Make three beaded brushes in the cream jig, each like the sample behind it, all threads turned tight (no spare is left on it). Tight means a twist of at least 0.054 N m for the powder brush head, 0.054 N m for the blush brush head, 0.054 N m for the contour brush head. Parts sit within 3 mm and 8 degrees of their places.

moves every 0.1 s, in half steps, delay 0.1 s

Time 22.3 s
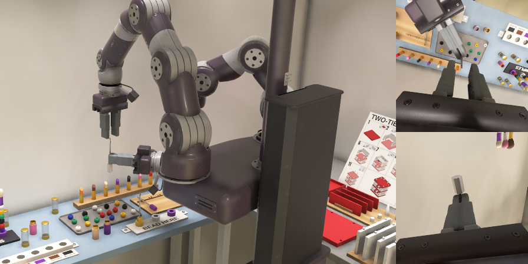C519 R437671669401500512488500401003e506603661 L437654670500600500430500429026e469553624

L502546500
L502532498
R502498498 L502516498
hold
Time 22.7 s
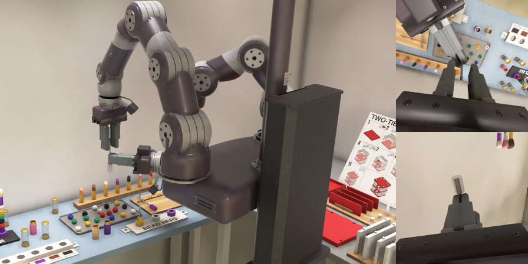C519 R437671669401500512488500401003e506602661 L437663670500600499430500429026e466557628

hold
L502498500500500500474
hold
hold
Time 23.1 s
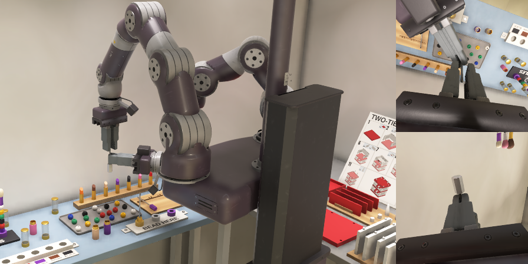C519 R437671669401500512488500401003e506603661 L437664670500600499430500429003e466558629

hold
R502498500500500500523
hold
hold
hold
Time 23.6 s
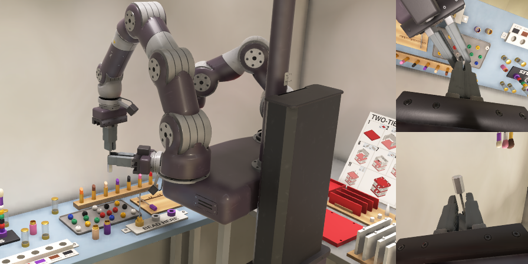C519 R437671669401500512488500401026e506603661 L437664670500600500430500429003e466558629

R504498498
R518498496
R536500498500502498500
R552500517498506490500
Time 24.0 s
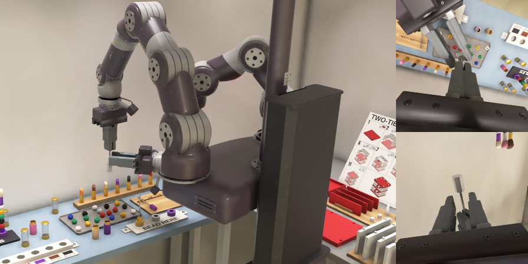C519 R439671669401501512488500401026e506602661 L437664670500600499430500429003e466558629

R557498539496512482500
R549498557496516474500
R537500566494518470500
R533500572492520468500
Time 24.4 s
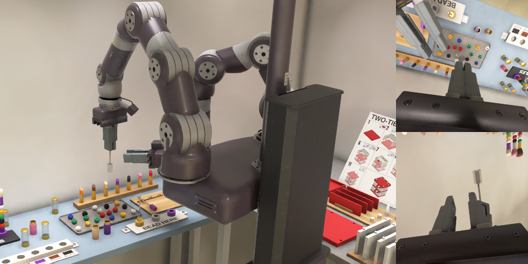C519 R450671678403516520479500402026e510595664 L437664670500600500430500429003e466558629

R533500572490522468500
R535498570490522468500
R537498570488522468500 L506500498
R539498569486522468500 L518506500500502500500
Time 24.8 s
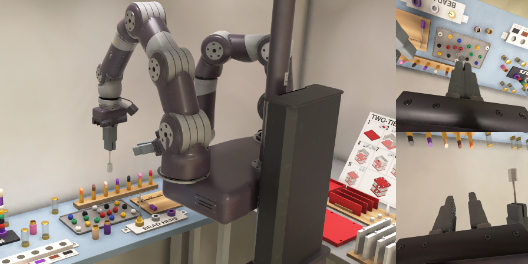C519 R457671693414539532465500406026e516582670 L437664670500600500430500429003e466558629

R543498567486522468500 L534514502500506500500
R549498563486520468500 L560528507500512500500
R553498559484522470500 L586540509502516500500
R557496555482522472500 L600546509502518500500
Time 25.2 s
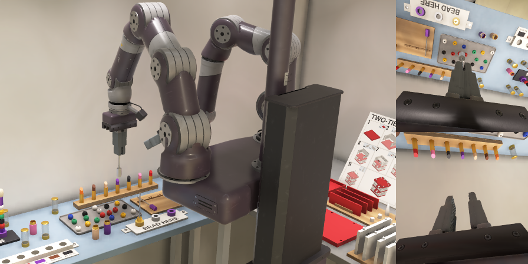C519 R466671707430561538452500412026e523571675 L447669671500600499426499433003e469558630

R561496553482522472500 L602548509500520500500
R563496551480522472500 L596556509500520498500
R565496547480522472500 L586566509502518498500
R571496543480522472500 L560584507502512498500
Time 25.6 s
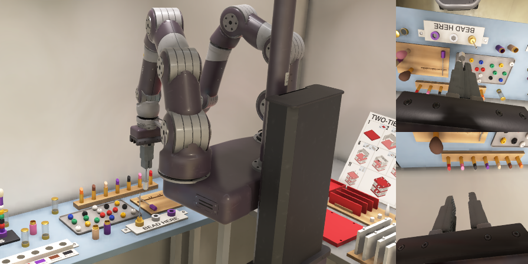C519 R479671718450578538439499421026e529563678 L467680674500600499417499444003e478562637

R575494539478524474500 L532592502502508500500
R578494535478524476500e530486512 L512576500e500538528
R582494533478524478500e530490514 L504552498e496538528
R584494531476524478500e526492520 L502526496e496520518
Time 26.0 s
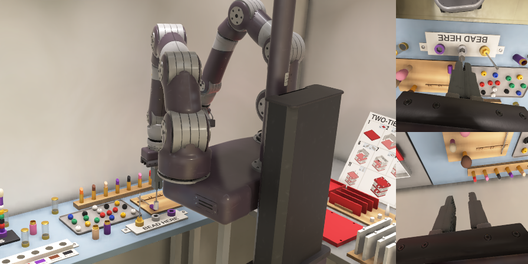C519 R494671726471591531426500432026e535559681 L474697675500600500414500449003e480574647

R586492531476526480500 L500506498500500500500e498506506
R584494531476526482500 Le498502498
R580492529474526482500
R578492527474526482500
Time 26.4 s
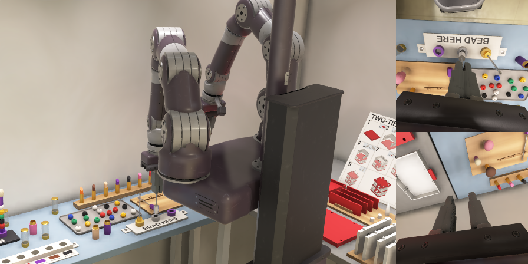C519 R511670732488598517416499447026e540557685 L474699674500600500414500449003e480577649

R574492525474526484500 L500498498
R558492519480520488500
R540494513486514492500
R522496504
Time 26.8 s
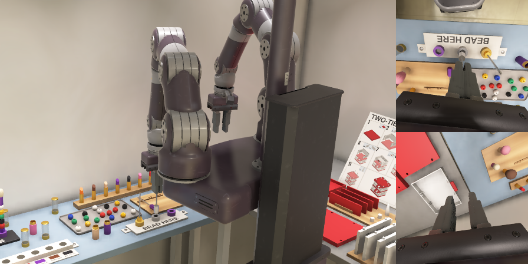C519 R524668737499600502408499461026e544558693 L474699675500600500414500449003e480577649

R508496500498502498500
hold
R500498498
hold
hold
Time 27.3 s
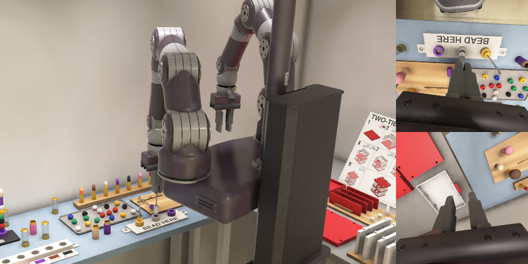C519 R526668738500600500407500463026e544559694 L474699675500600500414500449003e480577649

hold
R498498496 L498498496
hold
hold
hold
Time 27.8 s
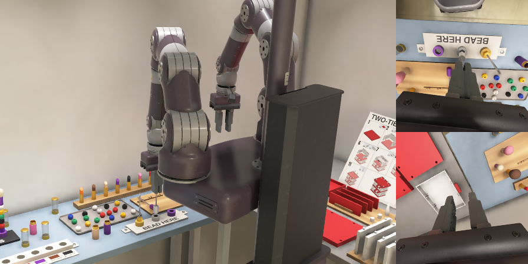C519 R526668738500600500407500463026e544559694 L474699674500600500414500449003e480577649

hold
L500504498
L500508496500502500500
L500510496
L502510496
L502510496
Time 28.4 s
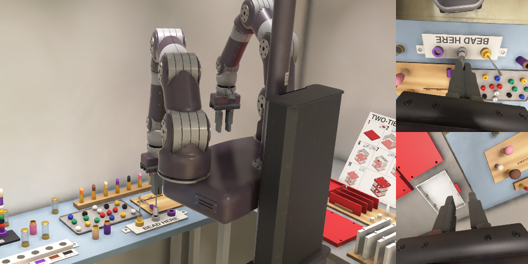C519 R526668738500600500407500463026e544559694 L474701674500600500414500449003e480578650

L500508496
L500508498
L500510498
L500510498
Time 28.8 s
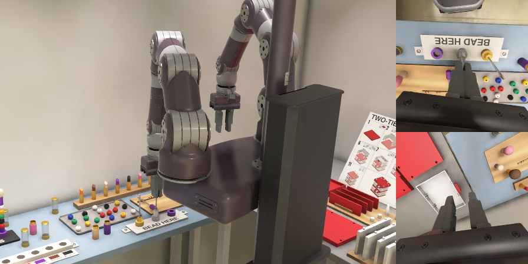C519 R526668738500600500407500463026e544559694 L474703674500600500414500449003e480580651

L500508498
L500508498
hold
L500498498
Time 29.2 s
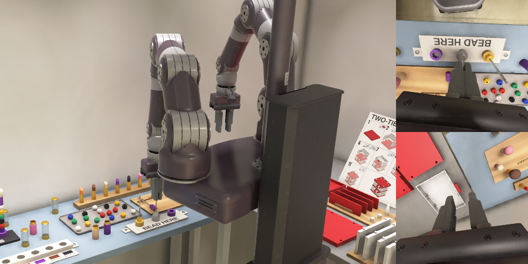C519 R526668738500600500407500463026e544559694 L474705674500600499414500449003e479581651

hold
hold
hold
hold
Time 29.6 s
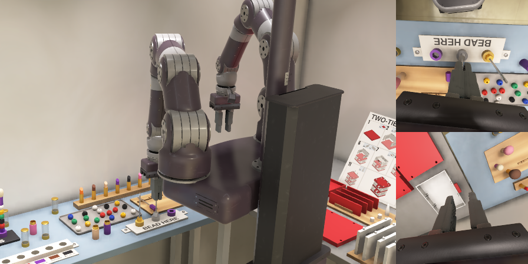C519 R526668738500600500407500463026e544559694 L474705674500600499414500449003e479581651

hold
R488504490500498500500 L500498498500500500523
R470514478500496500500 L500496498
R449526461500492500500 L500482496
R429534451500488500500 L500460496
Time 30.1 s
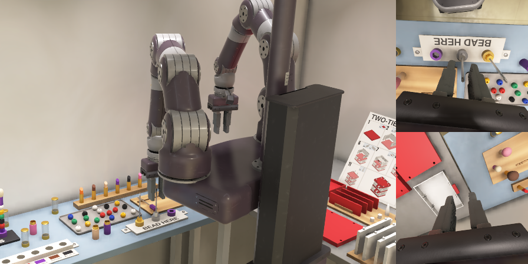C519 R523670736500600499408500461026e542559694 L474705674500600499414499449026e479581651

R419540443500486500500 L498428496
R415542441502486502500 L494402496
R415544439502486502500 L478392494500496498500
R415544439500486502500 L458396491500490498500
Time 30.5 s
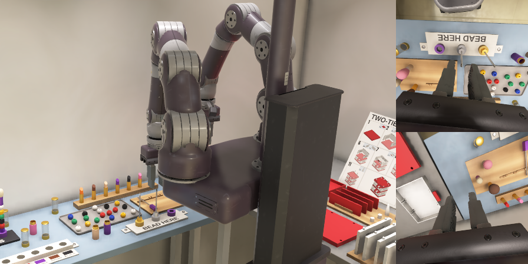C519 R507678725501600500412501453026e532564693 L473691674500600500414500449026e481570645

R413544439500488502500 L436406491500486500500
R411544441500488502500 L420418489500484500500
R413544441500490502500 L414422487498482500500
R413544441500490502500 L414422489498482500500
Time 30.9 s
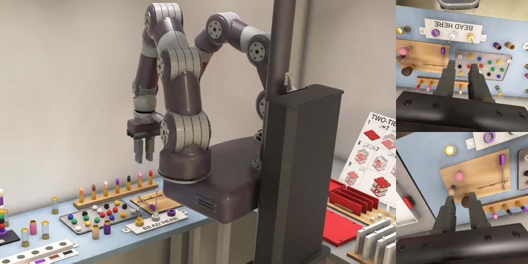C519 R489688713501600501417501445026e518571689 L461671673500600501419501442026e476558633

R417548441498492502500 L416424489500482500500
R423556445498494502500 L420428489500484502500
R441572457500496504500 L438442491500488502500
R458584471500496504500 L460462493498492500500
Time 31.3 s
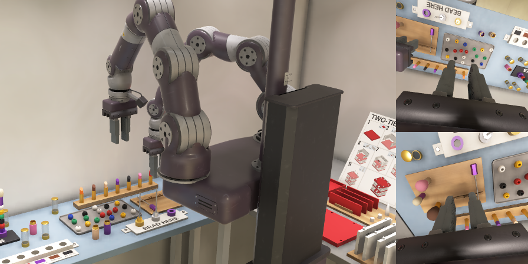C519 R471699701502600500420501440026e504583684 L443655671501600501427501432026e471553624

R480572486 L480482498
R494548496
R500522500
R502506500
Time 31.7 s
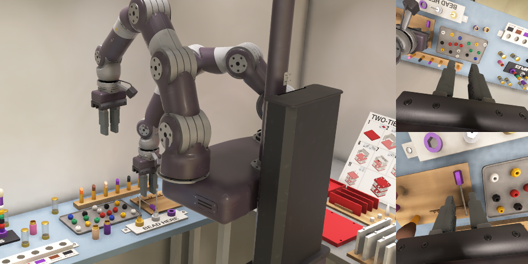C519 R465714697501600500421500439026e498596683 L437651670501600500429501429026e469552623

hold
L502498498
hold
hold
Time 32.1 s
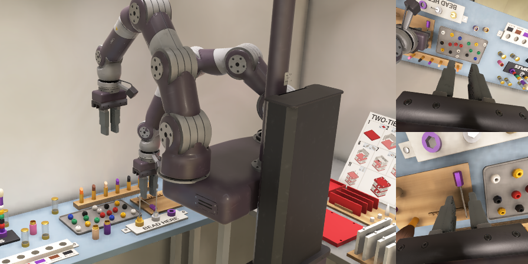C519 R465715697500600500421500439026e498596683 L437650670501600500429501429026e469552623

L502498500
R502498500 L504498500
hold
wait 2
R502508498
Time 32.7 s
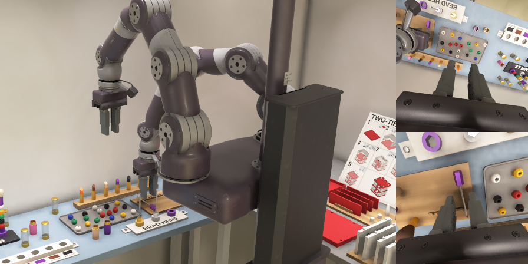C519 R465715697500600500421500439026e498596683 L437650670501600500429501429026e469552623

R504518498
R504526498500498500500
R502528498
R500524500
